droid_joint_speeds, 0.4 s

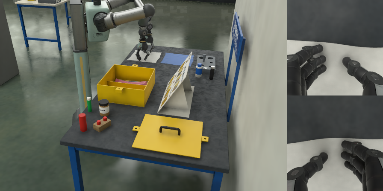R joints 109 18 -123 120 -58 4 33, 409 -78 19, -1 -1 -100, -90 44 1, 25, tips 0 -24 145, 23 21 147, 0 19 147, -23 26 147. L joints 109 19 -125 104 -58 10 -33, 497 97 19, 0 0 -100, 90 -44 0, 32, tips 0 24 145, 23 -32 147, 0 -26 147, -23 -24 147. Torso joints 666. Base. Camera -40 -2275 912, 18 85 -49, 98 -20 1

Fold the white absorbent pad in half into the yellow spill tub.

[0.00, 0.00, 0.00, 0.00, 0.00, 0.00, 0.00, 0.92, 0.000, 0.012, 0.000, 0.000, -0.014, 0.000, 0.000, -0.016, 0.000, 0.000, -0.013, 0.000, 0.00, 0.00, 0.00, 0.00, 0.00, 0.00, 0.00, 0.82, 0.000, -0.013, 0.000, 0.000, 0.016, 0.000, 0.000, -0.008, -0.002, 0.000, 0.017, 0.000, 0.000, 0.000, 0.000, 0.000]
